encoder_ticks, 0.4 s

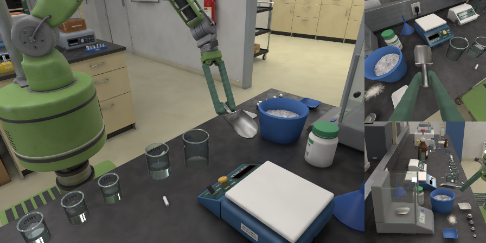R joints 26 48 98 -56 47 -51, 525 -441 102, -22 -57 -79, -93 37 0, 18. Torso joints 114. Camera -141 -1017 547, 54 68 -49, 76 -65 -7
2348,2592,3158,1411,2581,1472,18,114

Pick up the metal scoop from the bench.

2348,2514,3149,1514,2595,1267,0,114
